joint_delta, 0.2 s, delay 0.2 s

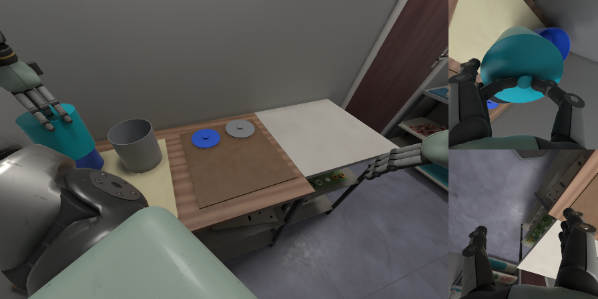R joints 135 19 -124 94 -71 41 68, 544 -126 303, 0 0 -100, 0 100 0, 126, tips 0 -75 145, 23 74 147, 0 74 147, -23 74 147. L joints 30 143 -58 87 -75 40 -29, 109 752 340, -1 8 -100, -10 99 8, 20, tips 0 21 131, 23 -78 145, 0 -17 132, -23 -77 145. Torso joints 720. Base. Head 40 45. Camera 115 56 629, 54 45 -71, 64 -77 0

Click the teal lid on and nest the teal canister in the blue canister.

R500501500501500500500500t500500500i500500500m500500500r500500500 L495500500492499505494485t500483489i500499500m500525482r500500500 E499500
